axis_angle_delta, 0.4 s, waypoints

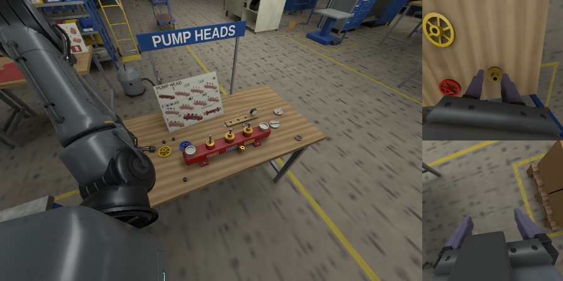R 348 -219 848, 48 0 -88, 0 -100 0, 94. L -54 508 924, 0 0 -100, -21 -98 0, 40. Base. Head 75 52. Camera 180 73 1594, 16 60 -78, 96 -26 0

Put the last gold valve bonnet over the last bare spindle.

right position: 0.0 0.0 0.0
left position: -3.5 -0.5 -4.2; rotation: 0.01 -0.05 1.00 4.7
base: 0.0 0.0 0.0
head: -0.1 0.0
